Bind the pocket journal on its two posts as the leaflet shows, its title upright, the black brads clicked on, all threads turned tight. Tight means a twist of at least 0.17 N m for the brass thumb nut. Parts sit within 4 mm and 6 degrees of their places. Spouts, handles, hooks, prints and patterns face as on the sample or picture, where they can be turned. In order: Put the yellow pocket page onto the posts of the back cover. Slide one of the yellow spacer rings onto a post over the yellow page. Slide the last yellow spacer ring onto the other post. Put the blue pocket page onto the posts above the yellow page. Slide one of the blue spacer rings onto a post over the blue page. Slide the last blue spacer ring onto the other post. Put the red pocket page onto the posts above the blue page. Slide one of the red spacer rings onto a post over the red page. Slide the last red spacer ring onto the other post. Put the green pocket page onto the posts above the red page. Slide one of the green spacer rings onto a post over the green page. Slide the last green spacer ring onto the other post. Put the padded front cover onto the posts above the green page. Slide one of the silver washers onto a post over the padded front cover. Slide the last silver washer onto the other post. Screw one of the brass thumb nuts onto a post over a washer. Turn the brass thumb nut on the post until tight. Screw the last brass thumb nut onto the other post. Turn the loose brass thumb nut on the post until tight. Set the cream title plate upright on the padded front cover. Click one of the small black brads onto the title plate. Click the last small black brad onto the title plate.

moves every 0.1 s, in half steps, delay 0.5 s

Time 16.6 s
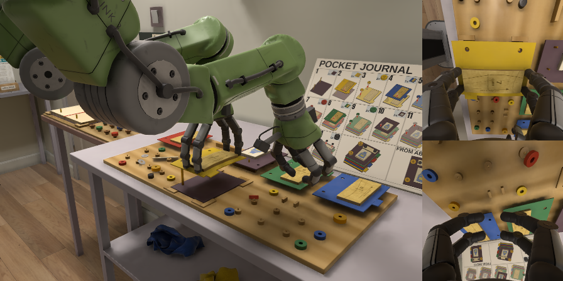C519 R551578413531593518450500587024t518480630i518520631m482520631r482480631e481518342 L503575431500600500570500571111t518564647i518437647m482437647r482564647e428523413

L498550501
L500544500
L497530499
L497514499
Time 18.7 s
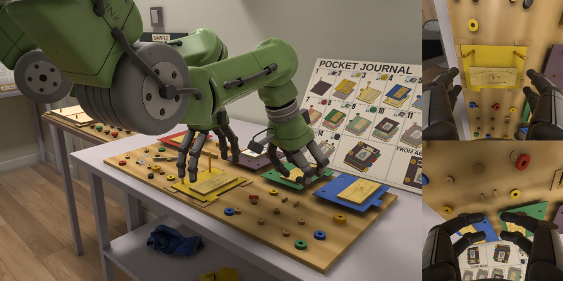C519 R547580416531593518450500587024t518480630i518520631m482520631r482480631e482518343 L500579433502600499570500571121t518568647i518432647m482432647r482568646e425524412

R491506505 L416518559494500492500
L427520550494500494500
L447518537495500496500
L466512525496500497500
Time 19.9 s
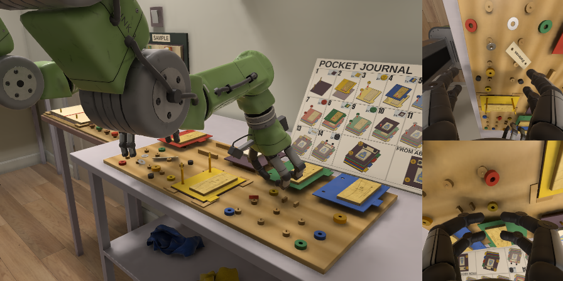C519 R539586424531593518450500587024t518480630i518520631m482520631r482480631e482520345 L463577461516597484570500571121t518568647i518432647m482432647r482568646e409527409

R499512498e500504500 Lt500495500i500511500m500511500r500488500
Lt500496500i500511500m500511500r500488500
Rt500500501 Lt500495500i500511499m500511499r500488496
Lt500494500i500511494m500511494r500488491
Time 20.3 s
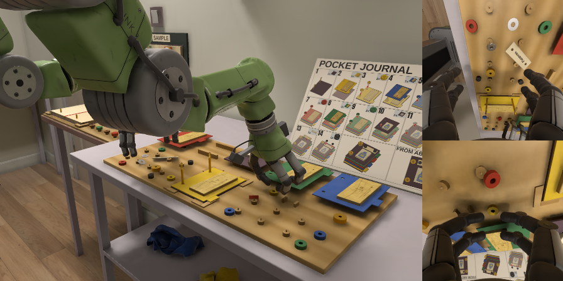C519 R540589424531593517450500587024t518480630i518520631m482520631r482480631e483520346 L463577461516597484570500571108t518561647i518437647m482437647r482562647e409526408

Lt500492500i500512489m500512489r500487485
Lt500492496i500512485m500512485r500489488
Lt500491493i500511490m500511490r500490493
L501500497t500491490i500510495m500510495r500490498
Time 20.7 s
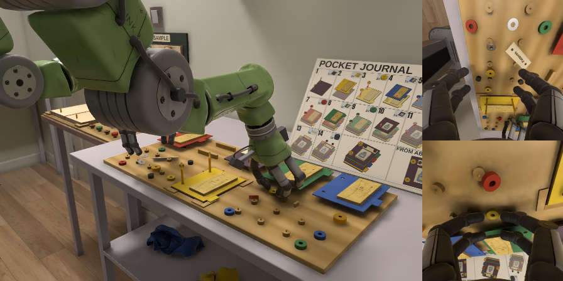C519 R540592424532593517450501587024t518480630i518520631m482520631r482480631e483520347 L463577461516597484570500571086t518553647i518451647m482451647r482547646e409526408

Lt500488488i500509499m500509499r500495500
Lt500490491i500506499m500506499r500495500
Lt500492495
Rt500500501 Lt500495499i500502500
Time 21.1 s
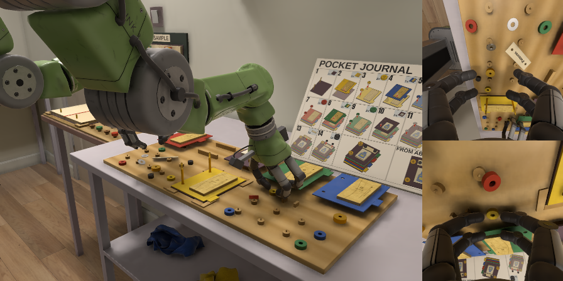C519 R540592424532593517450501587024t518480630i518520631m482520631r482480631e483520347 L463577461516597484570500571059t518543645i518468634m482468634r482531632e409526409

Lt500495500i500501500m500501500
Lt500495500
Rt500503500i500497500m500497500r500503500
Rt500505500i500495500m500495500r500505500
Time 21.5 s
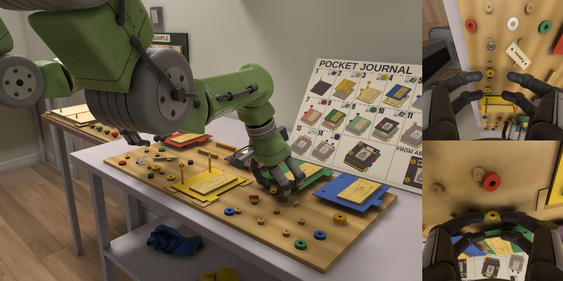C519 R540592424532593517450501587024t518480630i518520631m482520631r482480631e483520347 L463578461516597484570500571036t518529632i518477631m482477631r482523631e409526409

Ri500495500m500495500r500505500
Rt500503500i500495500m500495500r500505500
Rt500503500i500496500m500496500r500504500
Rt500499499i500499499m500499499r500501499
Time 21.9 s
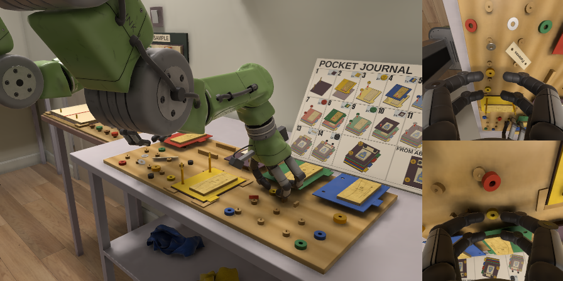C519 R540591424532593517450501587024t518480631i518520631m482520631r482480631e483520347 L463578461516597484570500571029t518523631i518478631m482478631r482522631e409526409

Rt500501498i500497498m500498498r500502498
hold
Rt500502500i500496499m500497499r500503499
R499496498 L499498498
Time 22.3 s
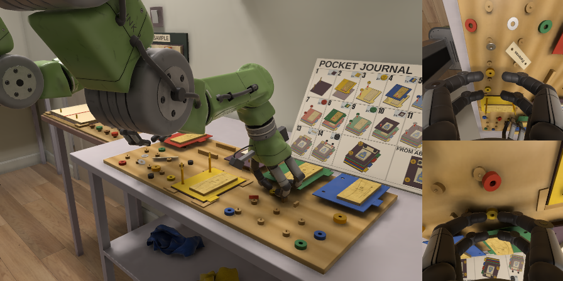C519 R540592424532593517450501587015t518484631i518515631m482514631r482486631e483520347 L463578461516597484570500571028t518522631i518478631m482478631r482522631e409526409

R497490499
R493482504
R484474513
R467468527
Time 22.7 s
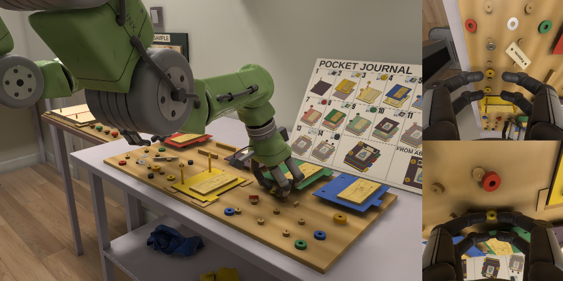C519 R540592424531593517450501587014t518484630i518514630m482512629r482488629e483520347 L463578461516597484570500571028t518522631i518478631m482478631r482522631e409526409

R449462541
R433460552
R424460561
R421462565
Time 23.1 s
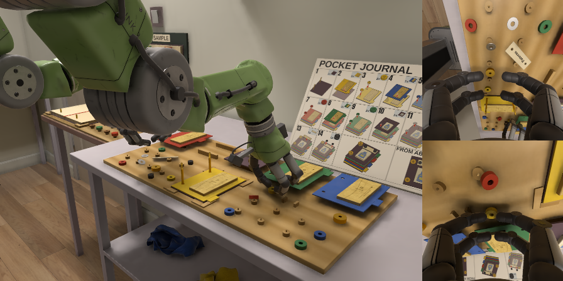C519 R539589425532593518450500587014t518484631i518514631m482510629r482490629e483520347 L463577461516597484570500571028t518522631i518478631m482478631r482522631e409526409

R421466565
R427470559
R436474550
R454482536
